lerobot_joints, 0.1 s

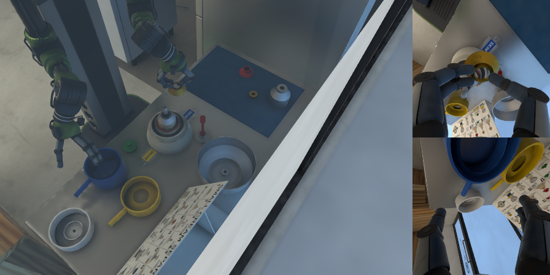R joints 21 -15 127 -37 -100 -46, 397 -436 943, 54 -36 -76, 80 51 32, 126, tips 0 -75 146, 12 74 147, -12 74 147. L joints -40 13 108 -41 -104 -121, 473 -17 980, 1 1 -100, 82 57 1, 21, tips 0 20 129, 12 -19 130, -12 -18 130. Torso joints 677. Base. Camera 1004 -580 1844, -31 44 -85, 81 58 1
{"right_j1.pos": 21.4, "right_j2.pos": -15.3, "right_j3.pos": 126.8, "right_j4.pos": -37.3, "right_j5.pos": -100.0, "right_j6.pos": -45.8, "right_grip.pos": 100, "right_thumb_x.pos": 0.0, "right_thumb_y.pos": -74.9, "right_thumb_z.pos": 145.6, "right_index_x.pos": 11.5, "right_index_y.pos": 73.7, "right_index_z.pos": 146.7, "right_middle_x.pos": -11.5, "right_middle_y.pos": 73.7, "right_middle_z.pos": 146.7, "left_j1.pos": -40.2, "left_j2.pos": 12.7, "left_j3.pos": 107.8, "left_j4.pos": -40.6, "left_j5.pos": -104.0, "left_j6.pos": -121.0, "left_grip.pos": 17, "left_thumb_x.pos": 0.0, "left_thumb_y.pos": 19.8, "left_thumb_z.pos": 128.7, "left_index_x.pos": 11.5, "left_index_y.pos": -18.5, "left_index_z.pos": 130.3, "left_middle_x.pos": -11.5, "left_middle_y.pos": -18.2, "left_middle_z.pos": 130.3, "t1.pos": 676.9, "forward.pos": 0.0, "left.pos": 0.0, "turn_left.pos": 0.0}

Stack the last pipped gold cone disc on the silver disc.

{"right_j1.pos": 21.4, "right_j2.pos": -15.3, "right_j3.pos": 126.8, "right_j4.pos": -37.3, "right_j5.pos": -99.9, "right_j6.pos": -45.9, "right_grip.pos": 100, "right_thumb_x.pos": 0.0, "right_thumb_y.pos": -74.8, "right_thumb_z.pos": 145.6, "right_index_x.pos": 11.5, "right_index_y.pos": 73.6, "right_index_z.pos": 146.8, "right_middle_x.pos": -11.5, "right_middle_y.pos": 73.6, "right_middle_z.pos": 146.8, "left_j1.pos": -44.2, "left_j2.pos": 19.7, "left_j3.pos": 99.9, "left_j4.pos": -40.7, "left_j5.pos": -105.0, "left_j6.pos": -118.0, "left_grip.pos": 5, "left_thumb_x.pos": 0.0, "left_thumb_y.pos": 17.6, "left_thumb_z.pos": 127.6, "left_index_x.pos": 11.5, "left_index_y.pos": -17.5, "left_index_z.pos": 130.2, "left_middle_x.pos": -11.5, "left_middle_y.pos": -17.2, "left_middle_z.pos": 129.9, "t1.pos": 676.9, "forward.pos": 0.0, "left.pos": -0.1, "turn_left.pos": 0.0}
